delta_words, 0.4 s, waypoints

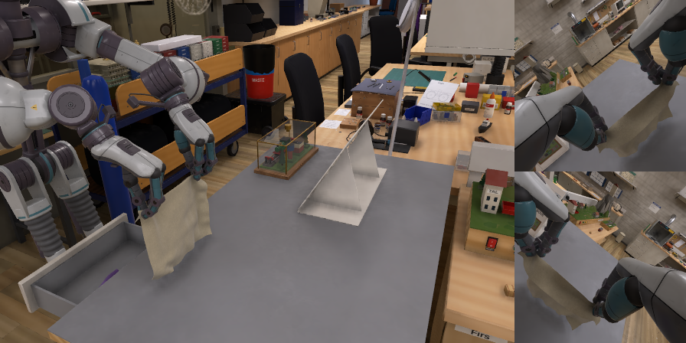R -252 437 740, -1 100 0, 96 1 -29, 0, tips 22 44 155, 30 63 155, 6 60 154. L -169 437 913, -1 100 0, -80 -1 60, 0, tips 21 -48 153, 31 -64 155, 6 -60 154. Base. Camera 1506, -1 44 90, 100 3 0

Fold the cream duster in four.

R right 17 up 37 away 38 tipaway 0t502528490i499483493m501493497 L right 18 up 37 away 38 tipaway 0t503476491i498516493m501507496 B500500500
